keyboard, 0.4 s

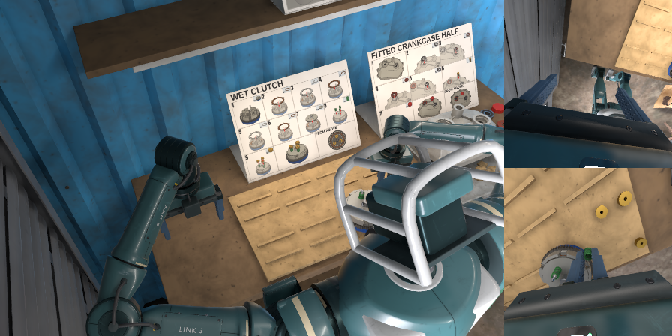R 335 1034 898, 0 100 0, 100 -1 10, 15. L -171 789 587, 1 100 1, 92 -1 39, 110. Base. Camera 1126, -4 73 69, 100 6 0

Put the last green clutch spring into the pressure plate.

R> a43 r47 s47 e15 x14
